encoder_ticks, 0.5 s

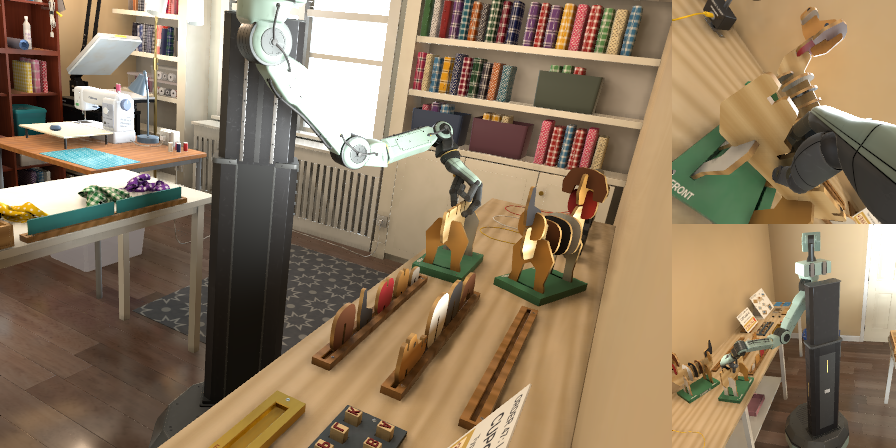R joints -112 41 65 -41 -95 43, -33 661 183, 28 -17 -94, 58 82 2, 12, tips 18 39 149, 29 70 150, 6 70 151, -13 51 68. Torso joints 765. Base. Camera 1537 -9 632, -94 16 -31, 13 99 11
778,2514,2786,1576,967,2532,12,18,39,149,29,70,150,6,70,151,-13,51,68,765,0,0,2048

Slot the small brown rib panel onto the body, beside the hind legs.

781,2523,2839,1572,923,2490,26,19,32,149,30,80,150,8,80,150,-13,48,79,765,0,0,2048
